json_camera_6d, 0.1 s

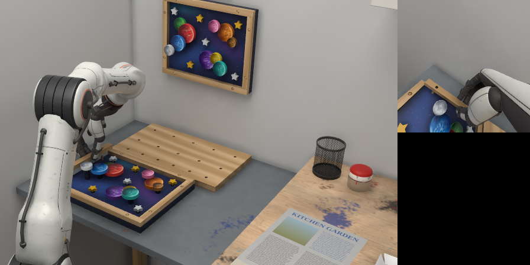R -330 61 1640, -4 90 44, -84 -26 47, 13, tips 21 49 176, 34 83 178, 9 83 178, -14 61 79, -31 60 72. Base. Camera 886, 3 -89 -46
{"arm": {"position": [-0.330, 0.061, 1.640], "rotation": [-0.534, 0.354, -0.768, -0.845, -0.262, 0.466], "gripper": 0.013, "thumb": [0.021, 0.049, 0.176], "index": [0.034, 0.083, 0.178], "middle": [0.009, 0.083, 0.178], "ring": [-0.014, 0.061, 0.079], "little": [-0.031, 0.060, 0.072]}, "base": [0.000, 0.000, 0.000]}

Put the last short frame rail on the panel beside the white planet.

{"arm": {"position": [-0.332, 0.063, 1.641], "rotation": [-0.512, 0.360, -0.780, -0.858, -0.252, 0.447], "gripper": 0.000, "thumb": [0.023, 0.064, 0.171], "index": [0.032, 0.075, 0.175], "middle": [0.008, 0.074, 0.174], "ring": [-0.014, 0.060, 0.080], "little": [-0.031, 0.059, 0.072]}, "base": [0.000, 0.000, 0.000]}
